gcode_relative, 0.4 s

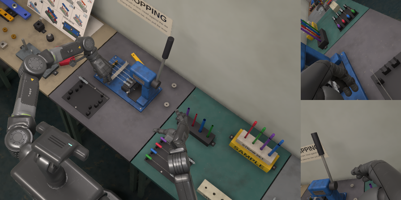R 445 -125 387, 17 82 -55, 98 -17 5, 96, tips 15 -12 123, 21 106 124, 4 106 125, -13 107 122, -28 104 102. L 543 325 95, 8 1 -100, 4 100 2, 15, tips 15 -32 124, 24 -62 125, 6 -62 125, -10 -40 66, -22 -39 60. Base. Camera -132 -425 1799, 38 26 -89, 63 -78 5

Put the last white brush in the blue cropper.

T1 G91 G1 X0.1 Y-0.3 Z-0.1
T2 G91 G1 X-20.1 Y17.6 Z-6.6 A13.1 B-0.4 C-25.6 S15.0
